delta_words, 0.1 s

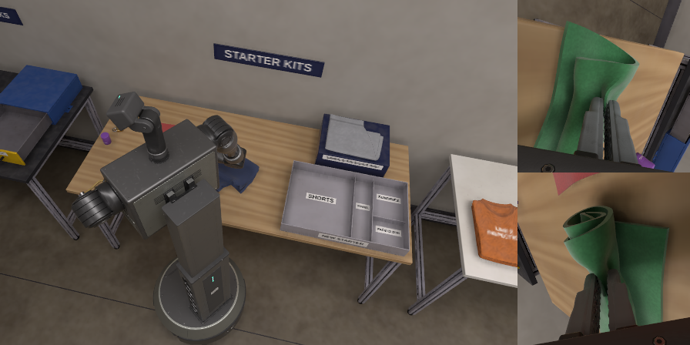R -494 1635 1201, -72 68 14, 66 74 -13, 9. L -547 1633 1043, -73 67 14, -66 -74 13, 4. Base. Camera 1681, 4 81 58, 100 -5 0

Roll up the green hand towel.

R right 26 down 10 near 8 tipaway 0 close 4 L right 27 down 12 near 8 tipaway 0 close 4 B500500500
